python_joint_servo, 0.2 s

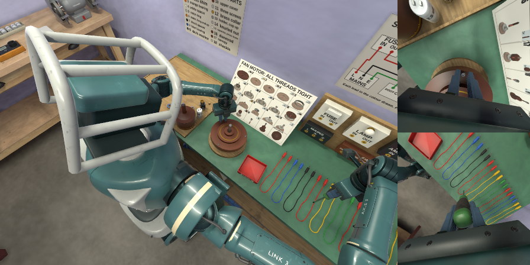R joints 118 83 -111 92 -86 97 -54, 401 -508 272, 0 0 -100, 89 -46 0, 29. L joints 64 13 -74 77 -117 93 115, 495 32 92, 0 0 -100, 83 -56 0, 17. Torso joints 448. Base. Camera -10 -288 928, 36 37 -85, 67 -74 -3
right.servo_j([2.055, 1.445, -1.932, 1.606, -1.506, 1.690, -0.943])
right.gripper.move(0.029)
left.servo_j([1.117, 0.231, -1.291, 1.344, -2.038, 1.622, 2.012])
left.gripper.move(0.017)
torso.move(0.448)
base.move(0.000, 0.000, 0.000)

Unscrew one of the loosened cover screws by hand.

right.servo_j([2.055, 1.445, -1.932, 1.606, -1.506, 1.691, -0.943])
right.gripper.move(0.000)
left.servo_j([1.155, 0.240, -1.351, 1.344, -1.989, 1.586, 1.541])
